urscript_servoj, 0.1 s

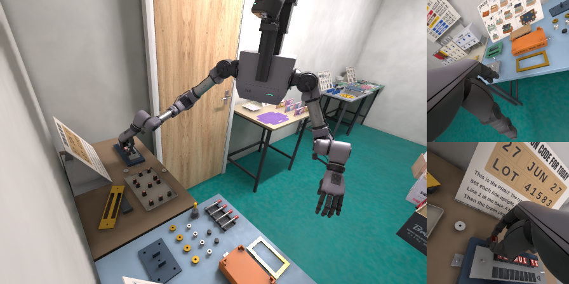R joints 1 45 79 19 -54 46, 454 -644 96, 0 -1 -100, 72 -69 1, 2, tips 14 34 124, 21 59 126, 5 43 64, -12 41 57, -27 39 52. L joints 3 30 117 25 -80 13, 487 386 198, 0 0 -100, -100 0 0, 96, tips 15 12 123, 26 -105 124, 5 -106 125, -16 -106 122, -40 -102 103. Torso joints 594. Base. Camera 1214 162 795, -81 -29 -51, -38 92 8
servoj([0.0110, 0.7772, 1.3853, 0.3269, -0.9505, 0.8060]) # right
rq_move(249) # right
set_thumb([0.014, 0.034, 0.124]) # right
set_index([0.021, 0.059, 0.126]) # right
set_middle([0.005, 0.043, 0.064]) # right
set_ring([-0.012, 0.041, 0.057]) # right
set_little([-0.027, 0.039, 0.052]) # right
servoj([0.0576, 0.5298, 2.0362, 0.4425, -1.3956, 0.2335]) # left
rq_move(0) # left
set_thumb([0.015, 0.012, 0.123]) # left
set_index([0.026, -0.105, 0.124]) # left
set_middle([0.005, -0.106, 0.125]) # left
set_ring([-0.016, -0.106, 0.122]) # left
set_little([-0.040, -0.102, 0.103]) # left
set_torso([0.594])
set_base([0.000, 0.000, 0.0000])

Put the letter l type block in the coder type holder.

servoj([-0.1180, 0.9036, 1.3772, 0.4428, -0.8392, 0.8564]) # right
rq_move(254) # right
set_thumb([0.016, 0.044, 0.121]) # right
set_index([0.021, 0.048, 0.123]) # right
set_middle([0.005, 0.043, 0.063]) # right
set_ring([-0.012, 0.042, 0.056]) # right
servoj([0.0583, 0.5273, 2.0361, 0.4390, -1.3969, 0.2318]) # left
set_base([0.000, 0.000, -0.0001])
